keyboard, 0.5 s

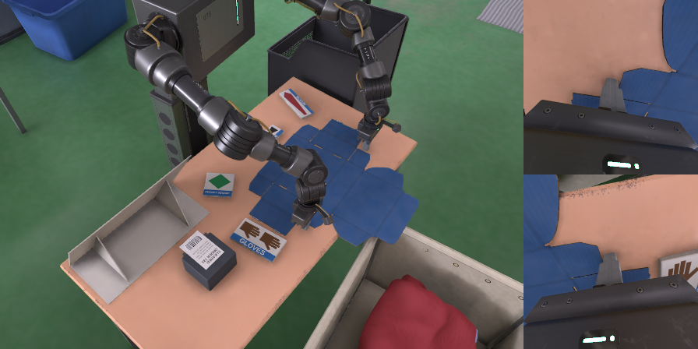R 132 1240 766, 0 100 0, -58 0 -81, 0. L 379 1240 1107, 0 100 0, -58 0 -81, 0. Base. Camera 1252, -1 78 62, 100 1 0

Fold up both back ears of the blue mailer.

R> d5 r1 w7 L> a5 s7
